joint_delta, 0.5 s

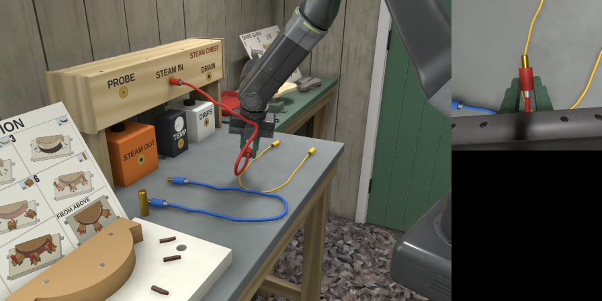R joints -14 47 95 -26 28 86, 609 28 74, 27 -14 -95, -75 -65 -12, 18. Torso joints 519. Base. Camera -48 718 497, 67 -62 -40, -69 -72 -3

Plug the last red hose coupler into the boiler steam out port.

R426533418606502179482
